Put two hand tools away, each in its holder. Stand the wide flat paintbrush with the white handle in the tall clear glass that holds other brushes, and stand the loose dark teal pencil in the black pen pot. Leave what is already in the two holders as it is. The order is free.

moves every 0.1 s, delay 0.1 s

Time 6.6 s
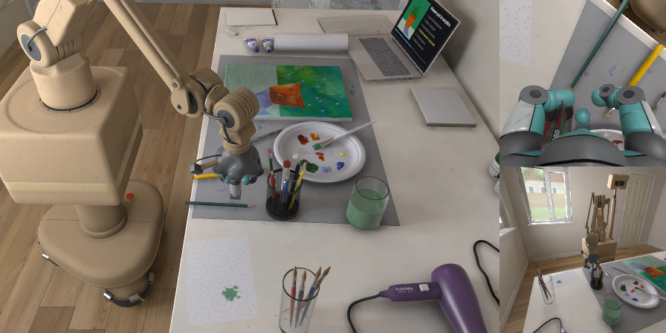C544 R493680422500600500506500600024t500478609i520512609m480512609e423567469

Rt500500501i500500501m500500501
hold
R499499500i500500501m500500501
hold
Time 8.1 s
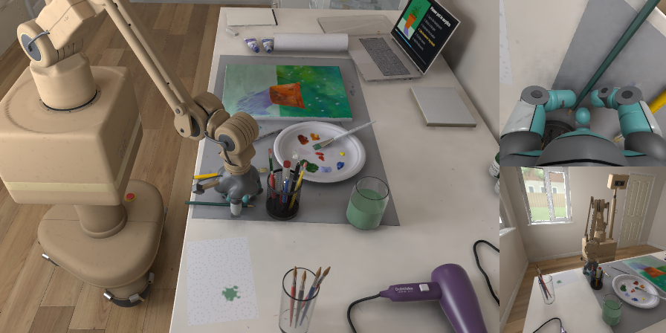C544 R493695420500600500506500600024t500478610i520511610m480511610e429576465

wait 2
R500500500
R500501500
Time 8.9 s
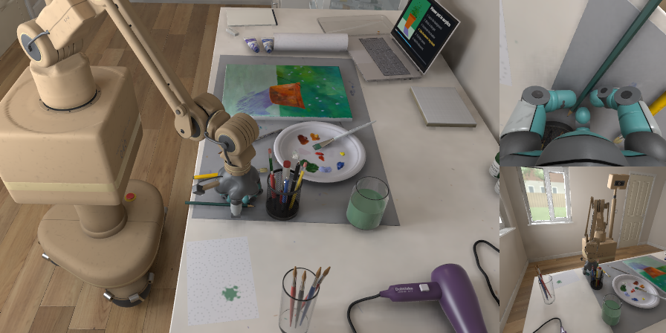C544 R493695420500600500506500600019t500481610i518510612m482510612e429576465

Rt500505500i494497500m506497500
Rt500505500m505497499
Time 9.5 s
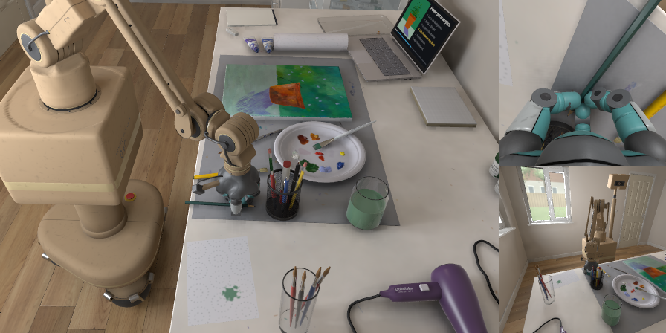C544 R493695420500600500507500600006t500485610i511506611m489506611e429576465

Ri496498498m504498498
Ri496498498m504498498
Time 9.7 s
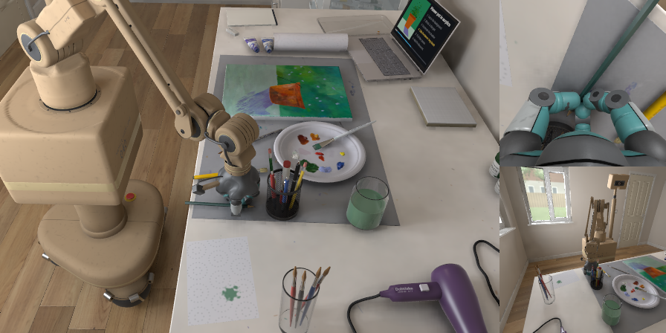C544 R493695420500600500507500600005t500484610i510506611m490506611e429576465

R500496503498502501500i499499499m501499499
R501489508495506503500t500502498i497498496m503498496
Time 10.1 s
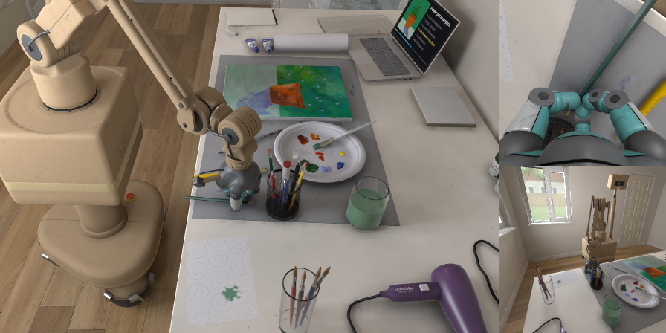C544 R494691423496600494515507599003t500485609i509505610m491505610e429573469

R509478521488512505500t500503499
R510477521486512504500
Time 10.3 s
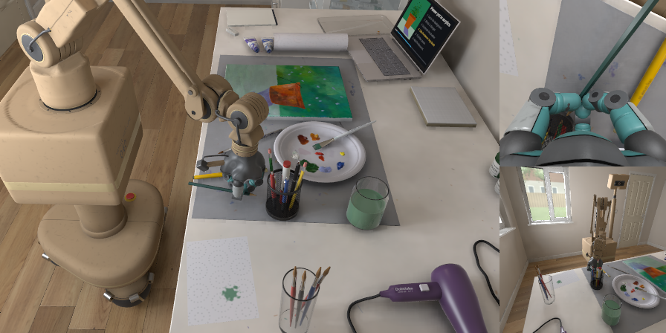C544 R496686427491599486524516596003t500486608i510506610m491505610e429570474

R512476520485511503500
R514476519485510501500
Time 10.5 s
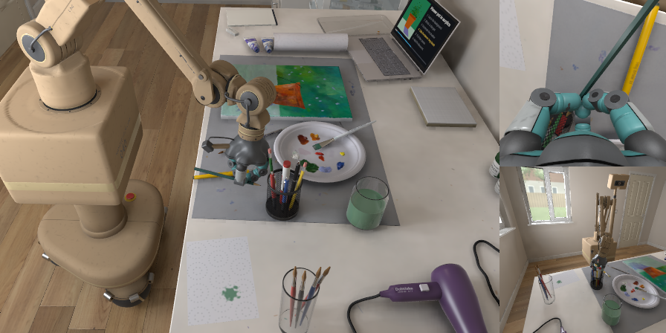C544 R498681432487596475531528591003t500486609i510506611m491505610e430568479

R515475517484510500500
R515475514484510499500
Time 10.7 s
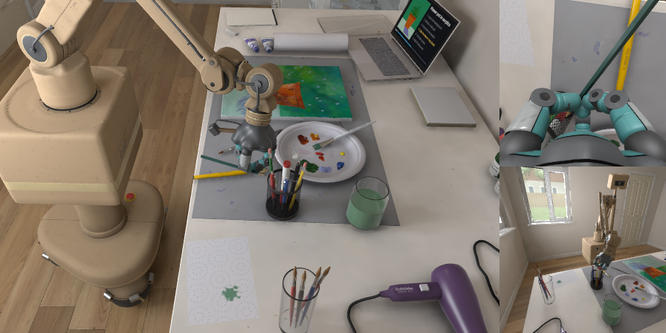C544 R502676435484592465538538584003t500486609i510506611m491505611e430567484

R516475511484510498500
R516475509484509497500
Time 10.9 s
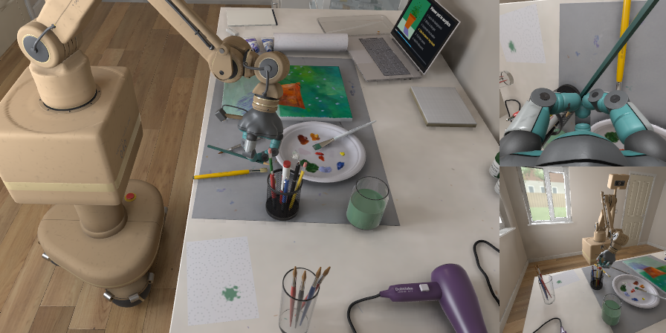C544 R504671438483589458543545578003t500486609i510506611m491505611e430566486

R517475507484508496500
R518475505484508494500
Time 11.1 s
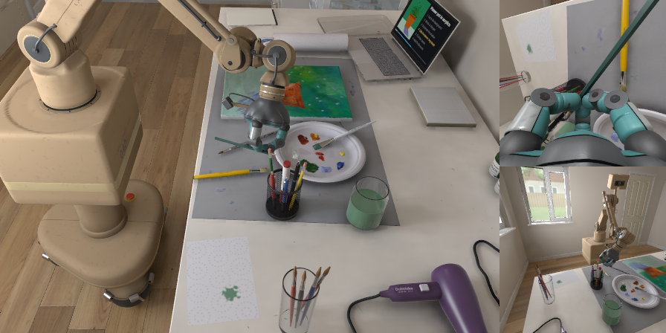C544 R509664440482582446551554567003t500486609i510506611m491505611e431566491

R518475502484508494500
R518475499484508494500
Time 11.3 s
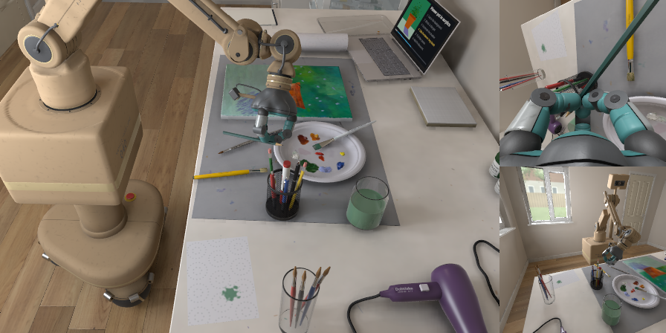C544 R513659440482576438557559556003t500486609i510506611m491505611e433567493

R519476498484507493500
R518476496484507492500
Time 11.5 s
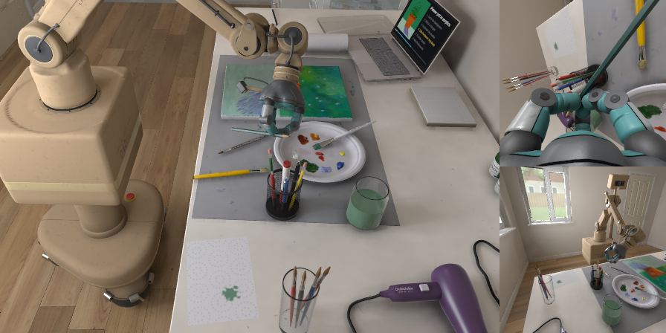C544 R516655440482571432562562548003t500486609i510506611m491505611e433567494

R518476494484507492500
R519477492484506492500
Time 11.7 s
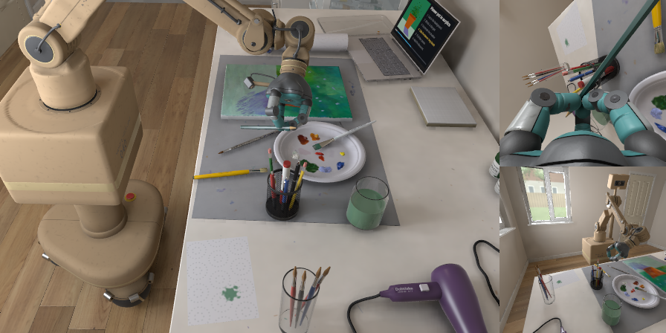C544 R520649439482564425568563537003t500486609i510506611m491505611e435569495

R519477490484506492500
R519478489484506492500
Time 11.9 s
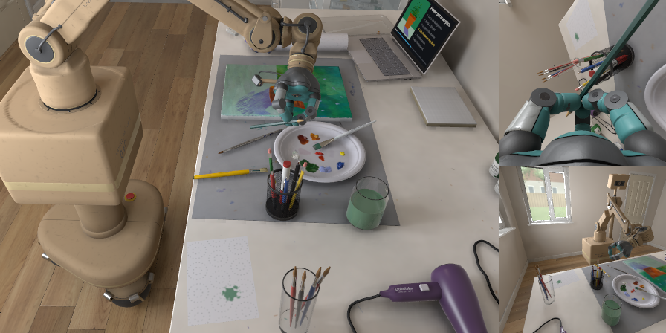C544 R526643437482553417575562523003t500486609i510506611m491505611e438572496

R518479487484506492500
R518479485483506492500
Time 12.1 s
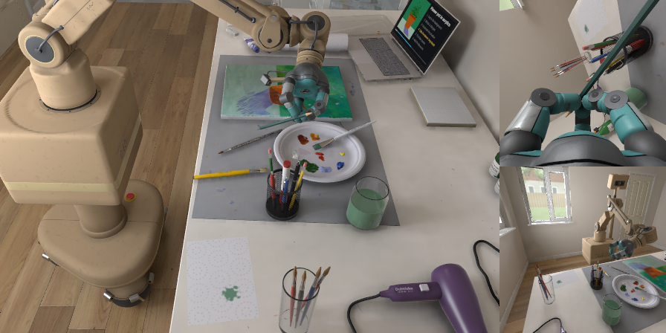C544 R529639435481547414578560515003t500486609i510506611m491505611e440574496

R518481484483505491500
R518482483484504491500
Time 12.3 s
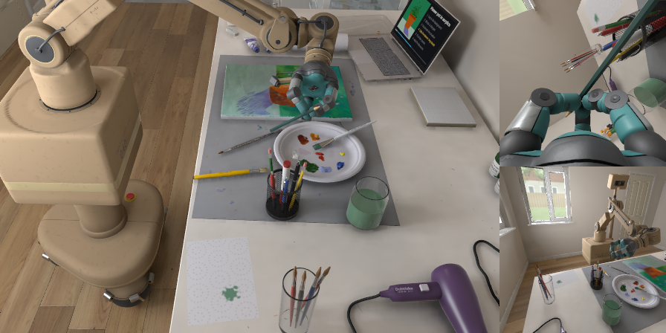C544 R534633431480534408584555502003t500486609i510506611m491505611e444580495

R516484482484504492500
R515487481483504492500
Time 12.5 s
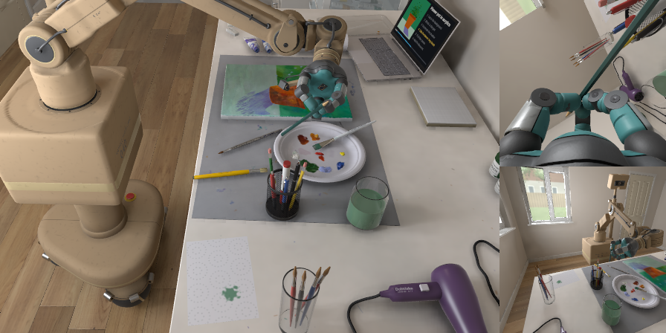C544 R537630428479527406586550495003t500486609i510506611m491505611e446583495

R514490481483504492500
R512494481483504493500
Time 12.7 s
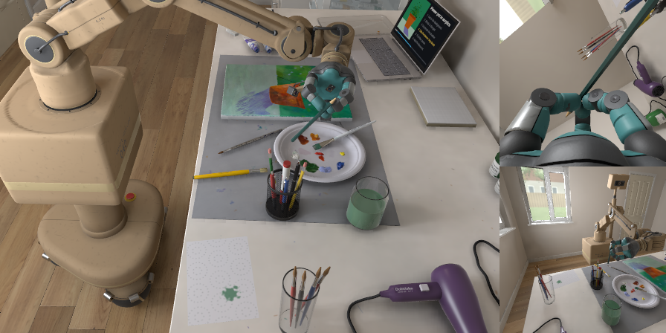C544 R540628424477517404589544486003t500486609i510506611m491505611e449588493

R508501483483503493500
R503509488484501494500
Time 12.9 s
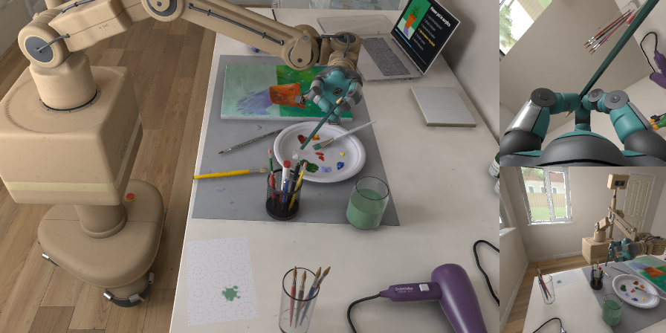C544 R543627419474503403591535477003t500486609i510506611m491505611e454599491

R499510493488501496500
R499505497
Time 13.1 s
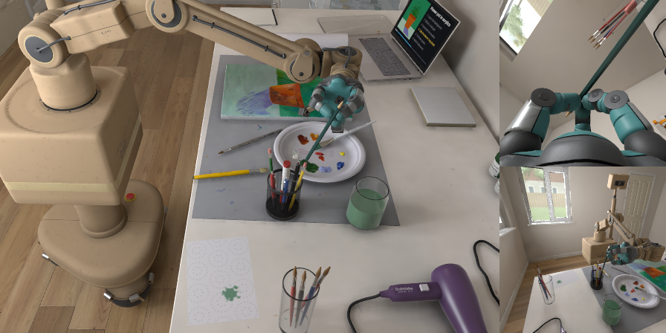C544 R543629418474495404592529473003t500486609i510506611m491505611e455603490

hold
hold
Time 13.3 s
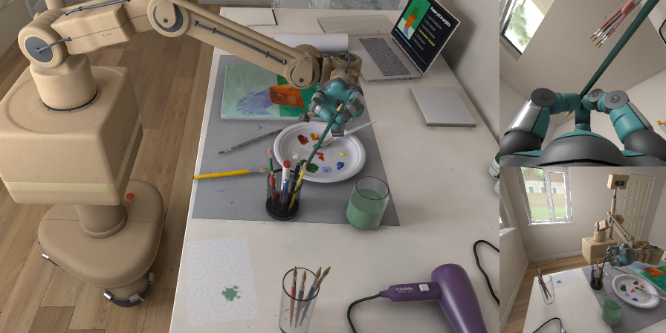C544 R543629418473494404592529473003t500486609i510506611m491505611e455604490

R496512500500499500500
R492524500
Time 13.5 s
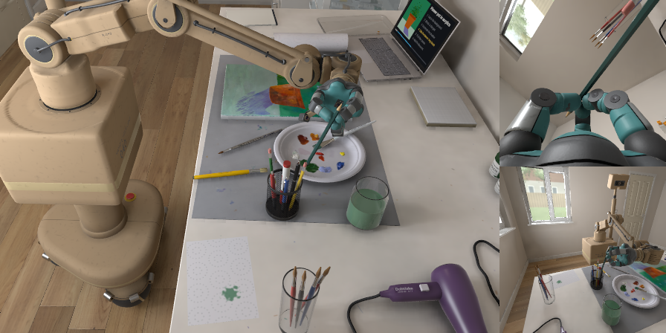C544 R542632418474494404592529473003t500486609i510506611m491505611e455604489

R490530500
R490533500501500500500
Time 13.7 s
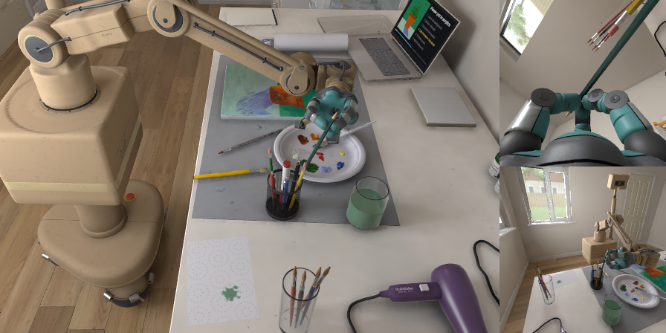C544 R540638418474493404592529474003t500486609i510506611m491505611e455605489

R490534500
R489532500
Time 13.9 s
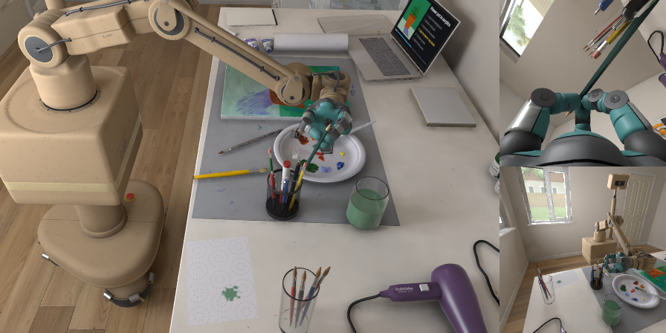C544 R538646418475494403592529474003t500486609i510506611m491505611e456607489

R490528500
R492524500
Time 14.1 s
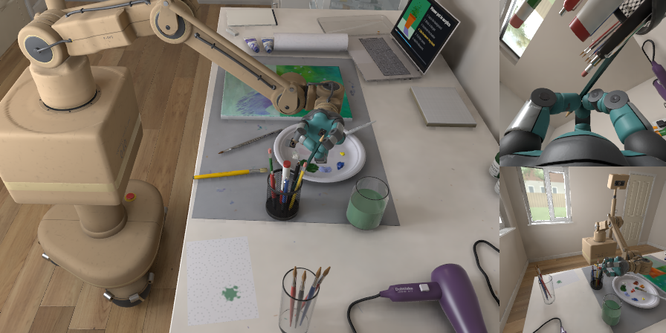C544 R536652418475494403592529474003t500486609i510506611m491505611e456609489

R494519500
R495514500
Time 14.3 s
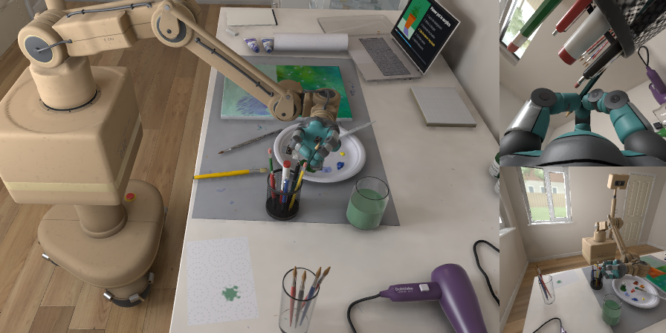C544 R535657418475494403592529474003t500486609i510506611m491505611e457611489

Rt500500499i499499497m501499497
R499501500t500497501i504502499m496502499
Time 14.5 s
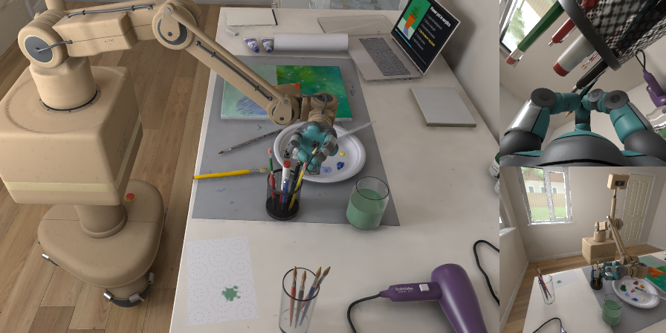C544 R534659418475494403592529474003t500486608i510506611m491505611e457612488

Rt500494501i507504500m493504500
Ri507504500m493504500
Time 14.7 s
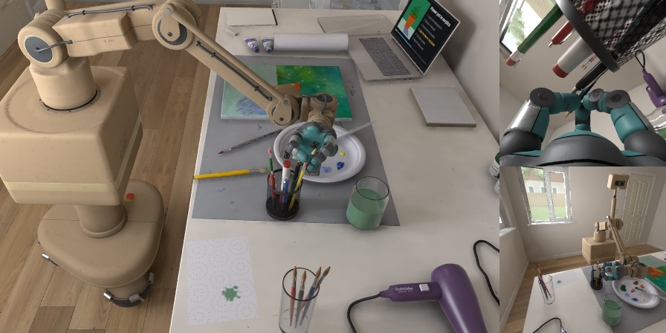C544 R534659418474494403592529474006t500485609i511506610m489506610e457612488

Rt500496501i506503501m494503501
Ri503502501m497502501
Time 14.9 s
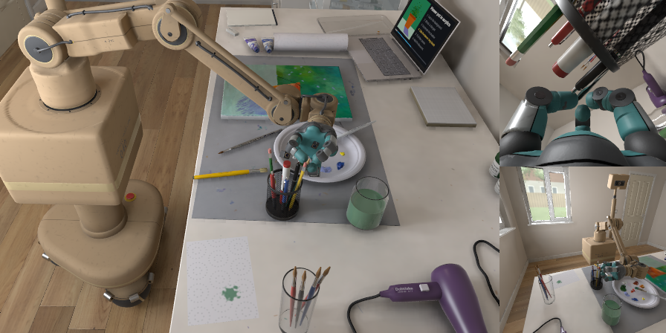C544 R534659418474494403592529474016t500480609i516509610m484509610e457612488

hold
hold
R503499506505499498500t500498500i502501499m497501499
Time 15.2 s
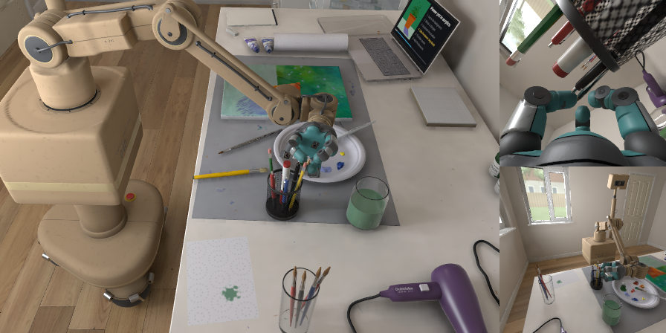C544 R534659418474494403592529474018t500480610i517510611m483510610e457612488

R506498511510498496500
R507499514514497494500i502501499
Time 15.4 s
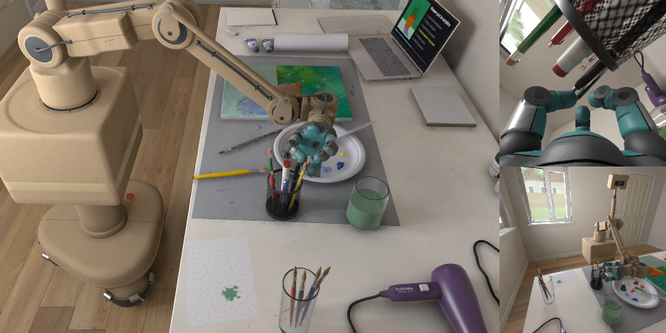C544 R535659419475500403593528476020t500479610i518510610m482510610e457609490

R507501514516497494500
R508503515517498494500
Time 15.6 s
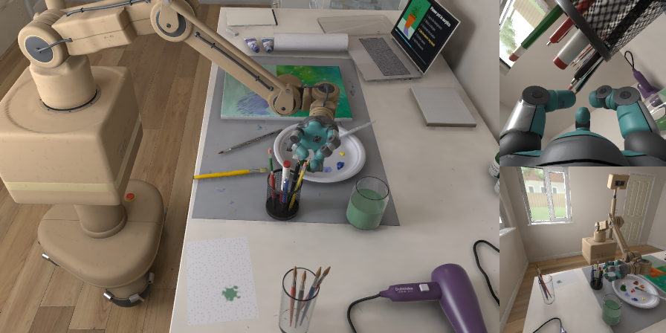C544 R536659422477508403594527480022t500478610i518511609m481511609e456606491

R509503515517499493500
R509504516517499493500
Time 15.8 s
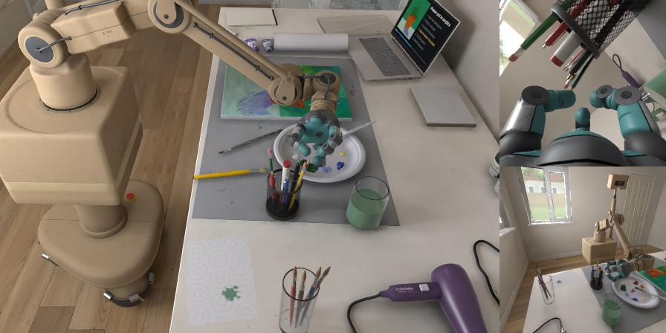C544 R538659425479521405596525485023t500478610i519511609m481511609e455602492

R509504517518499494500
R509505518518499494500
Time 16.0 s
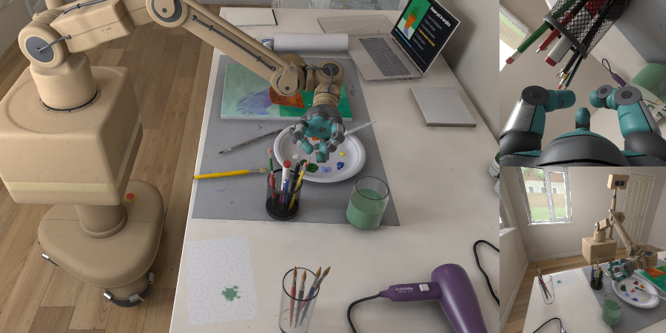C544 R540661429482538409597520489023t500478610i519511609m481511609e453598493

R509506519517500494500
R510506519517500494500
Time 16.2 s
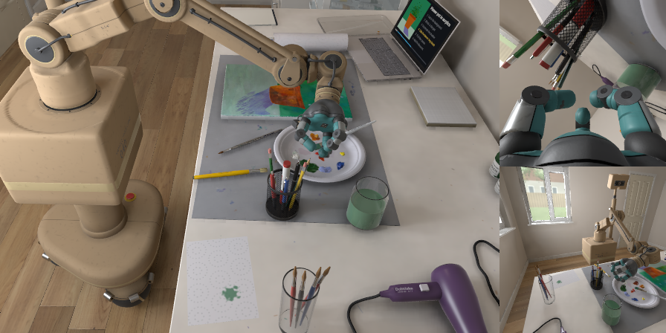C544 R543662434484550415598517492023t500478610i519511609m481511609e453596494

R510506520518500494500
R510505521517501494500
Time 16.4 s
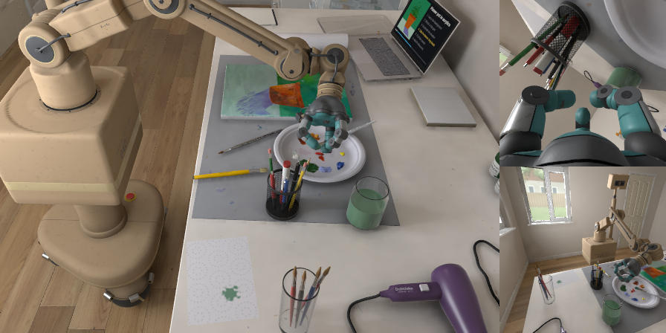C544 R545664438487561422599514494023t500478610i519511609m481511609e452594494

R510506522517501494500
R510507523518501494500
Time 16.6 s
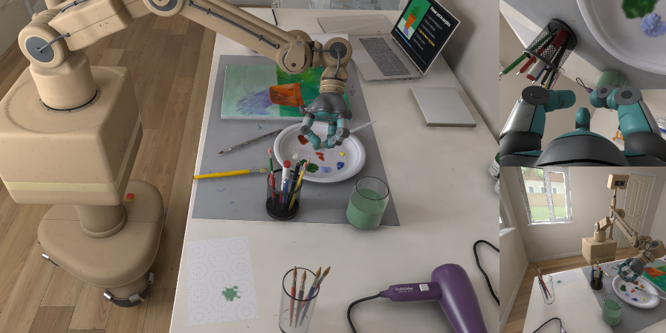C544 R547665443489571431599510494023t500478610i519511609m481511609e452593495

R510507523518501494500
R511507524517501494500
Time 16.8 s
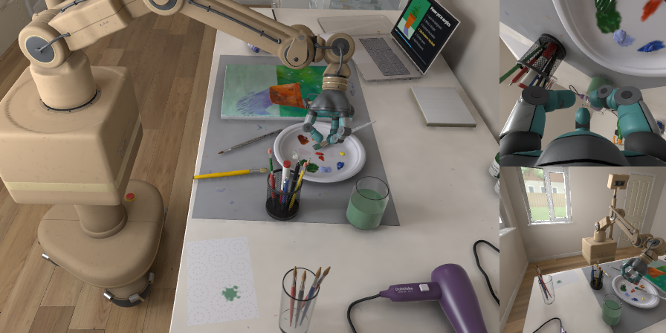C544 R549666447491578438600507495023t500478610i519511609m481511609e452593495

R511507525517502494500
R510507527518502495500
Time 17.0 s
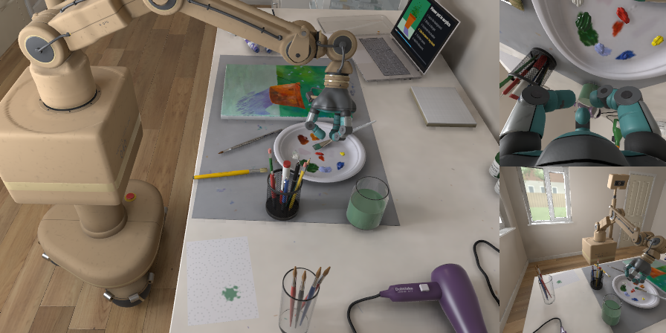C544 R552668454495587452600503494023t500478610i519511609m481511609e452593494

R511507528518502495500
R511508529517501494500
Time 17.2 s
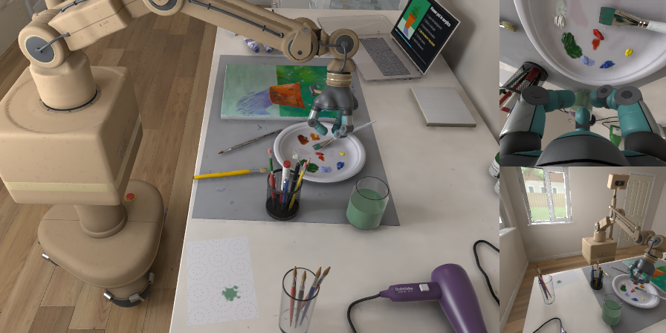C544 R554670460497593464600500492023t500478610i519511609m481511609e452594494

R511508530517501494500
R510508531517502494500
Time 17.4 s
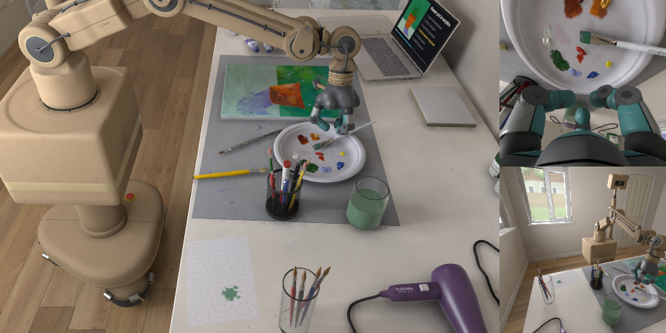C544 R557671465500596473600497492023t500478610i519511609m481511609e452594494

R510510530517502494500
R507511525516502494500
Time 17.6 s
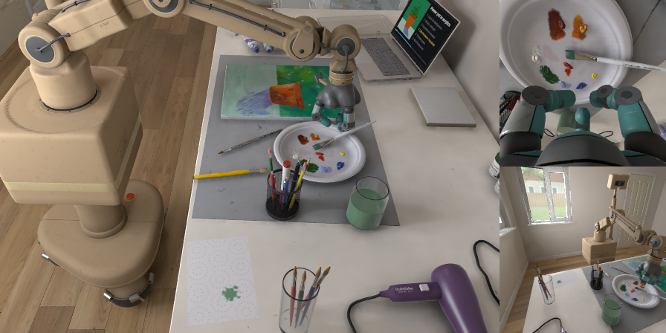C544 R559674474505599488599494489023t500478610i519511609m481511609e452595495

R505511518514502494500
R502507509509501496500
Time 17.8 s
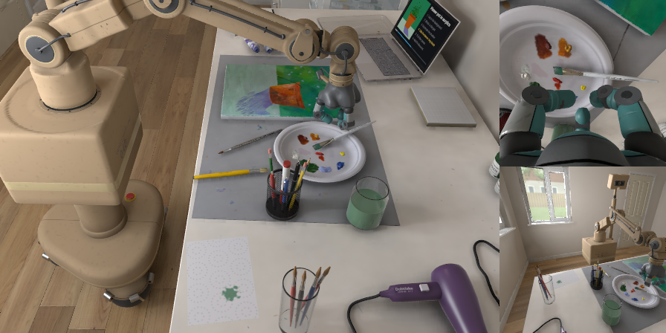C544 R561676479509600499599491486023t500478610i519511609m481511609e452595494

hold
hold
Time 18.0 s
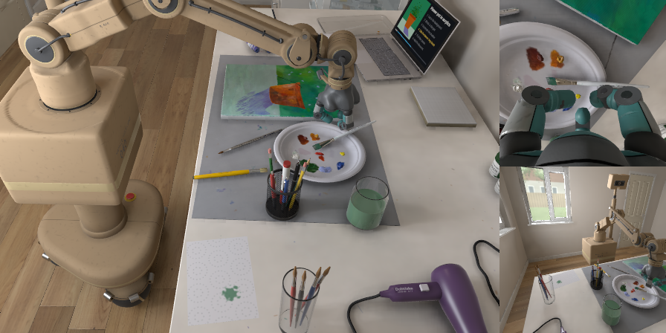C544 R561677481512599504598489485023t500478610i519511609m481511609e452595493

hold
hold
hold
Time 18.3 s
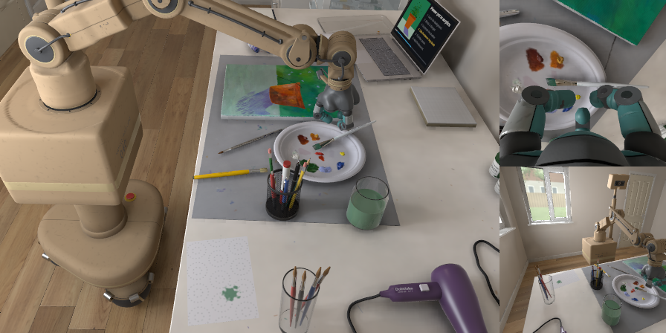C544 R561677480512599505598489485023t500478610i519511609m481511609e452595493

R500501500
hold
hold
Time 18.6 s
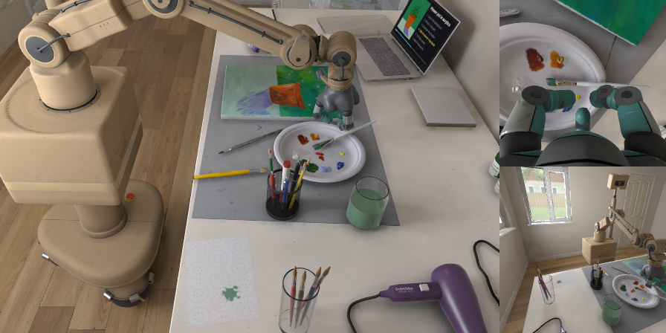C544 R561678480512599505598489485023t500478610i519511609m481511609e452595493

hold
R500511499
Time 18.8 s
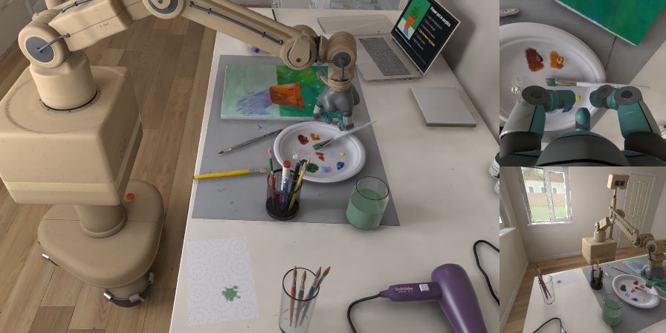C544 R561678480512599505598489485023t500478610i519511609m481511609e452595493

R500523498
R500526498
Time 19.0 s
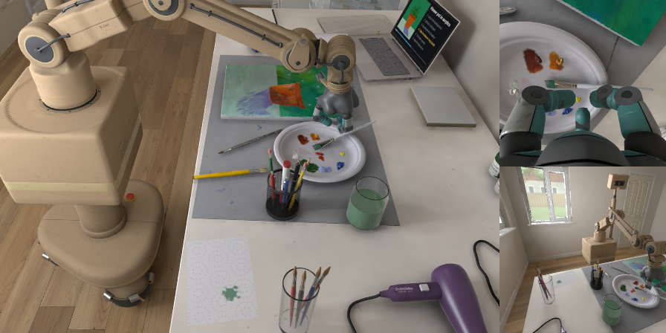C544 R562683480512599505598489485023t500478610i519511609m481511609e453597493

R500524499
R500520500
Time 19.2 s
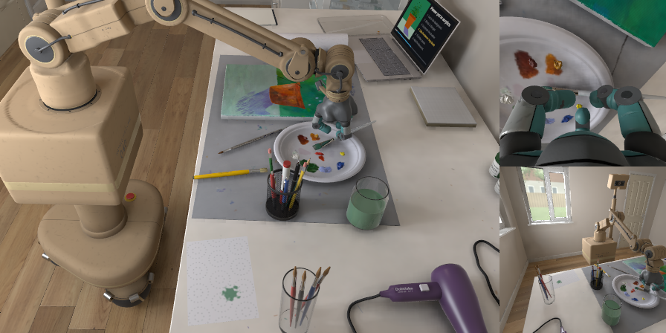C544 R561687480512599505598489485023t500478610i519511609m481511609e454599493

R500515500t500502500i499499500m501499500
R500507500500501500500t500505500i495497503m505497503
